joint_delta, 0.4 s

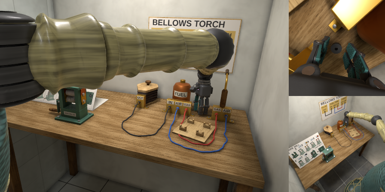R joints 90 42 63 49 108 71 -112, 938 -551 25, 0 0 -100, 90 43 0, 50. Torso joints 670. Base. Camera -169 -507 474, 91 23 -34, 25 -97 3

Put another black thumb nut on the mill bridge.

R500500500501500500501469 B500500500
